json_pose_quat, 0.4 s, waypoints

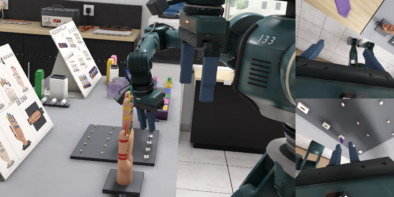R 338 -205 66, -22 -19 -96, 68 -73 -1, 21. L 379 340 332, 0 0 -100, 0 -100 0, 110. Base. Camera 619 1072 512, -20 -94 -27, -98 19 7
{"right": {"position": [0.338, -0.205, 0.066], "rotation": [0.048, 0.921, 0.361, -0.136], "gripper": 0.021}, "left": {"position": [0.379, 0.340, 0.332], "rotation": [0.000, 1.000, 0.001, 0.000], "gripper": 0.110}, "base": [0.000, 0.000, 0.000]}

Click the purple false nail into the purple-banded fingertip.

{"right": {"position": [0.332, -0.200, 0.065], "rotation": [0.011, 0.822, 0.568, -0.023]}}
